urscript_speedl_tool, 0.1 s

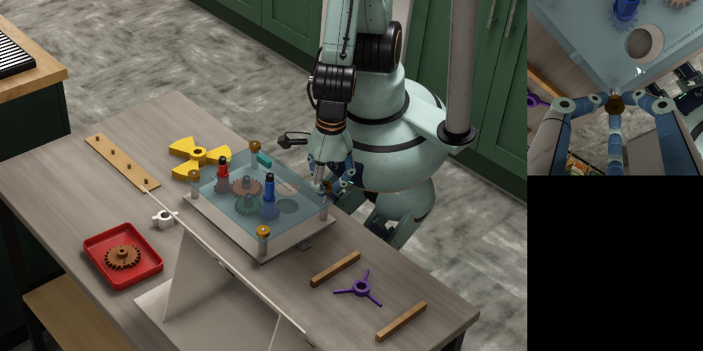R 147 1023 1248, 0 100 1, 44 -1 90, 21, tips 0 -19 146, 16 9 146, -17 9 146. Base. Camera 1115, 1 63 78, 100 -2 0

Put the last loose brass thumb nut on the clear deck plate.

speedl(in_tool([0.002, 0.006, 0.042, 0.00, 0.00, 0.00]), a=5)
rq_move(243)
set_thumb([0.000, 0.000, 0.000])
set_index([0.000, 0.000, 0.000])
set_middle([0.000, 0.000, 0.000])
set_base([0.000, 0.000, 0.00])
